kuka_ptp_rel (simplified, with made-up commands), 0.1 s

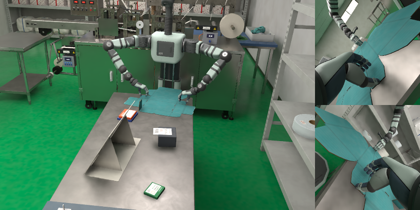R joints 90 56 32 122 -2 -9 -134, 284 -125 822, 0 25 -97, 1 97 25, 39, tips 12 9 105, 18 61 105, 3 61 105, -10 61 102. L joints 84 73 47 115 16 -24 -146, 291 205 823, 0 -26 -97, 2 97 -26, 40, tips 13 -9 105, 18 -61 105, 3 -61 105, -10 -62 102. Torso joints 785. Base. Camera 2410 544 1814, -87 -23 -44, -27 96 3

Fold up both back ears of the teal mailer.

R: PTP_REL {A1 2.92, A2 -2.28, A3 0.62, A4 2.78, A5 3.43, A6 4.43, A7 4.03}
R: GRIP(26.1)
R: SET_thumb({thumb_x 0.0, thumb_y 1.5, thumb_z -0.3})
L: PTP_REL {A1 2.69, A2 -0.49, A3 0.49, A4 3.59, A5 3.61, A6 5.08, A7 2.87}
L: GRIP(27.2)
L: SET_thumb({thumb_x 0.2, thumb_y -1.7, thumb_z -0.3})
